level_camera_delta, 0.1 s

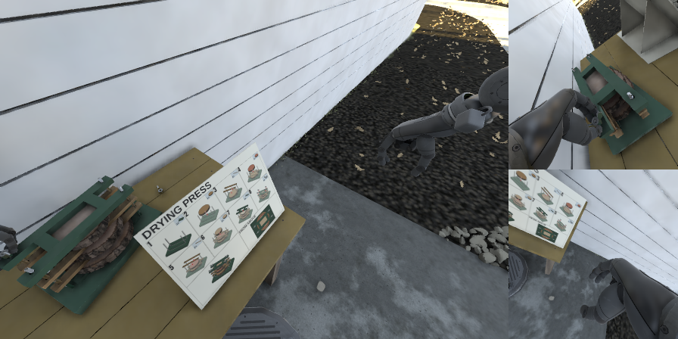R 354 349 342, 13 98 -17, -59 21 78, 54, tips 15 12 124, 24 81 126, 6 81 126, -10 40 66, -21 39 60. L -607 490 182, 0 100 0, -49 0 -87, 13, tips 15 -33 125, 24 -62 125, 6 -59 125, -10 -43 56, -22 -42 51. Base. Camera 686, 0 73 68, 100 0 0

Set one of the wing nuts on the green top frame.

R500500500t500500500i500500500m500500500l500500500 L500496500500500500507t500506500i500494500m500494500r500501501l500501501 B500500500
